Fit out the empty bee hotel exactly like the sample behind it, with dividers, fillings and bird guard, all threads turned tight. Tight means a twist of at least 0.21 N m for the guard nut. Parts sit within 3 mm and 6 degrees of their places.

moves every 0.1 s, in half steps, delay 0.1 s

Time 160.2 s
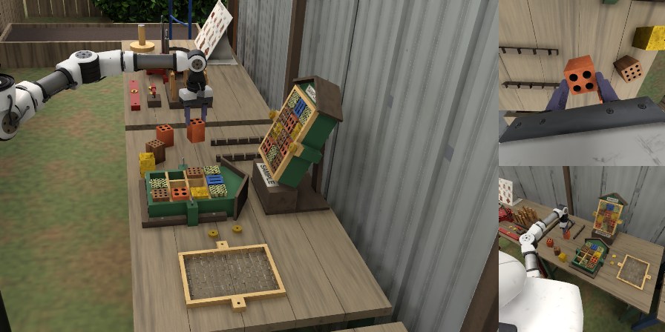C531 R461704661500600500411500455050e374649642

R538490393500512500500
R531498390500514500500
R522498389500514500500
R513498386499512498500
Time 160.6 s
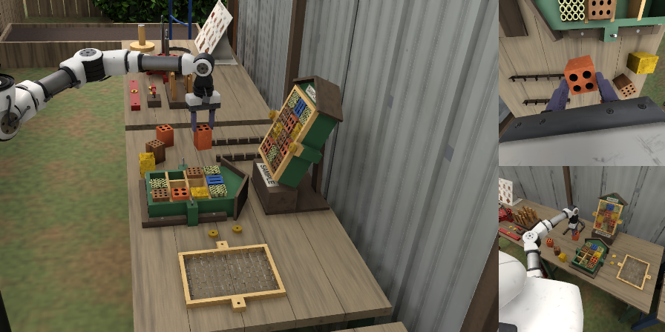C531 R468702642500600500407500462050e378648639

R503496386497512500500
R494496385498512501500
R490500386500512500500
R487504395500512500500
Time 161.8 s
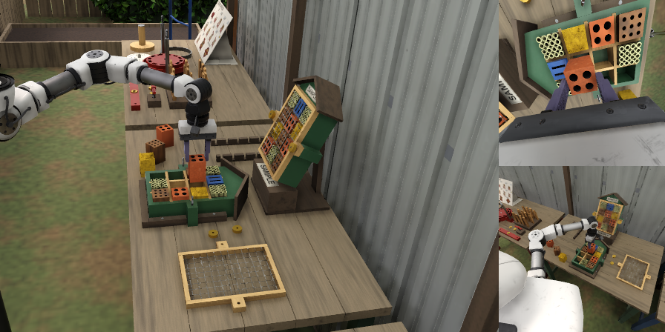C531 R466706598499600500402499478050e384647635

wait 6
R496512495510500493500
R493526490517502490500
R493526490514502492500
R498516497
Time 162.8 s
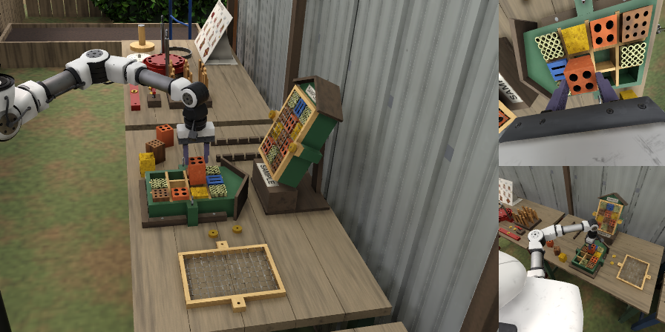C531 R465709597503600506402505479050e384647635

R498506497
R496502495
R499506498495500504500
R502514503492500506500
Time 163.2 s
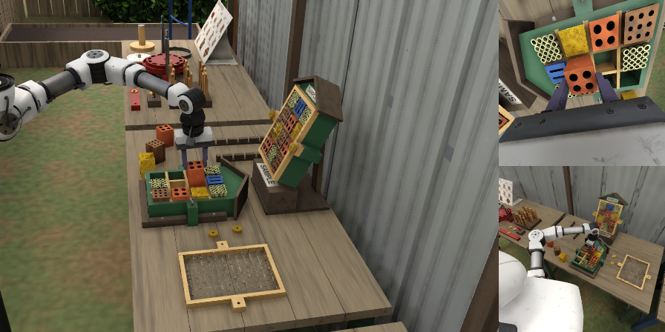C531 R465711596504600508402506479050e384647635

R502530506489500508500
R502540506490500507500
R501538504
R501530502
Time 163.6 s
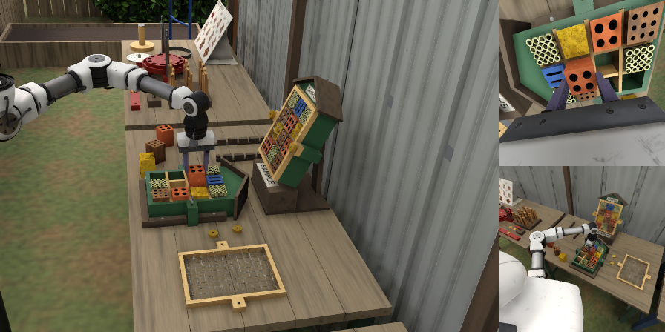C531 R466718597500600501402500478050e385653636

R500524500
R500524500
R500518500
R500508500
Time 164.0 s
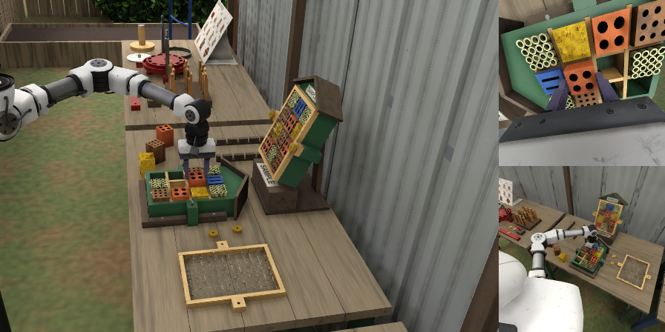C531 R466723597500600501402500478050e385655635

hold
hold
R500500500500500500510
R500500500500500500506
hold
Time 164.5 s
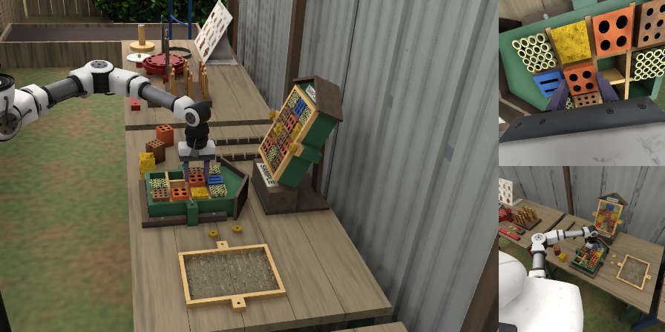C531 R466724597500600501402500478050e385656635

hold
hold
hold
hold
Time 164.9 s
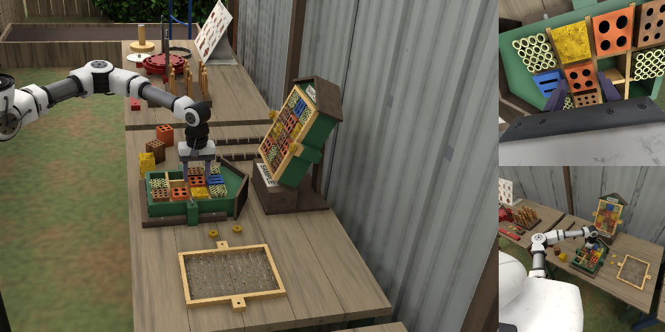C531 R466724597500600501402500478056e385656635

hold
R496492508
R491484519500500500511
R482482543500496500500
R472488566500494500500
R463492587498490501500e442504536
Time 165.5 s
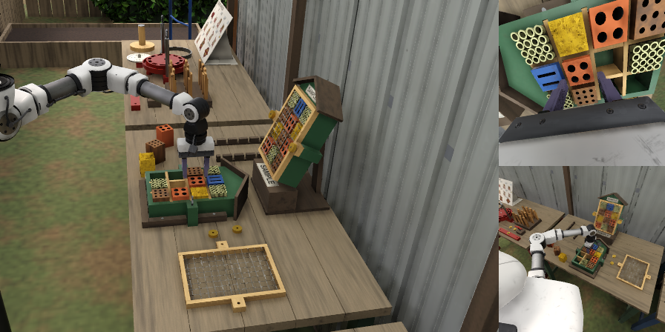C531 R464722601500600501402500478057e382654637

R458494598497488500500
R457496604500486500500
R457496604500488500500
R457496604500488500500
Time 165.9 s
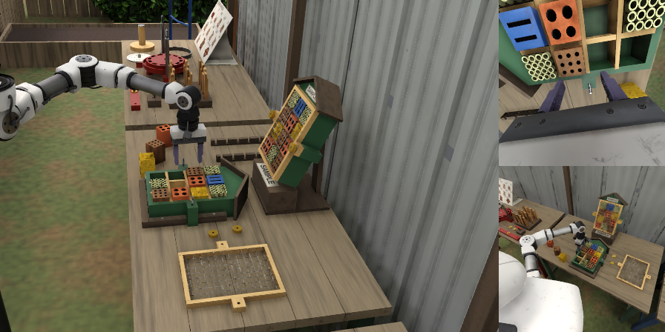C531 R455720623500600501405500469067e366654646

R457498604500486500500
R457498604500486500500
R457498604500488500500
R456498605500488500500
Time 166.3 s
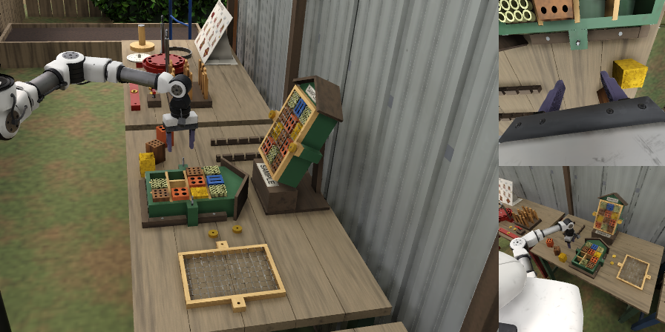C531 R447720642500600500408500461067e358654649

R456498605500486500500
R457498604500486500500
R459498603500488500500
R456498602501488502500
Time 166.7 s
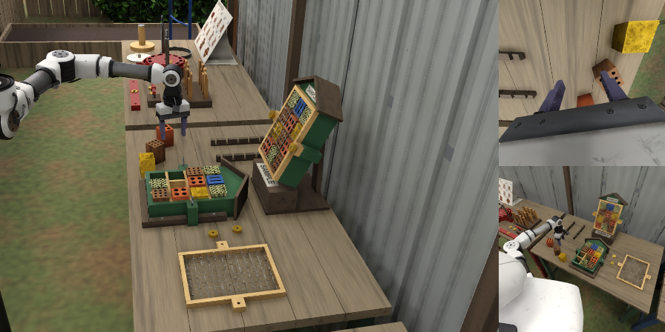C531 R437719666500600500412500452067e348655651

R456500602501488502500
R460500594500488500500
R465502581500490500500
R476504558502494499500
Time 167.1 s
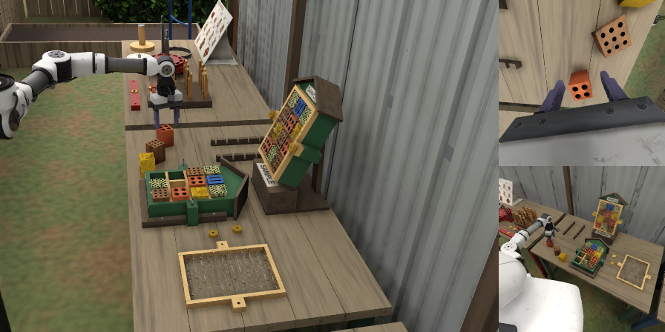C531 R430719684500600499416500445067e346656652

R485506536503496500500
R493504518
R499502508
R500500503
